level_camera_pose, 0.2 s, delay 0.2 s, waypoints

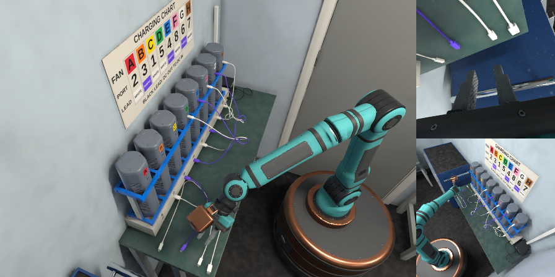R -15 955 354, -48 68 -55, 76 1 -65, 26. Camera 1833, 0 75 66, 100 0 0
R496739339452568445576501435026

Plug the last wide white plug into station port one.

R503748328474560424594500467026
